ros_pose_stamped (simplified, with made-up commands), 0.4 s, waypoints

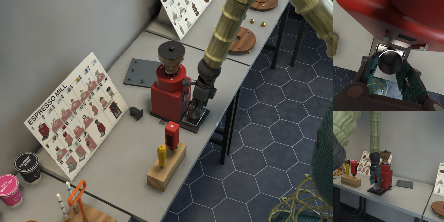R 625 -242 88, 14 -4 -99, -25 -97 1, 54. Base. Camera 485 972 1452, 14 -64 -75, -98 -21 0
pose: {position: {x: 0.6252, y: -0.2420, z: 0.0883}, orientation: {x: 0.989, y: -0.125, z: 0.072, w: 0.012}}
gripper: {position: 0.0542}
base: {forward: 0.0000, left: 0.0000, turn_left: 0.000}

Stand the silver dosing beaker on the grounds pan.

pose: {position: {x: 0.6254, y: -0.2423, z: 0.0793}, orientation: {x: 0.989, y: -0.125, z: 0.072, w: 0.011}}
gripper: {position: 0.0485}
base: {forward: 0.0001, left: 0.0000, turn_left: 0.000}
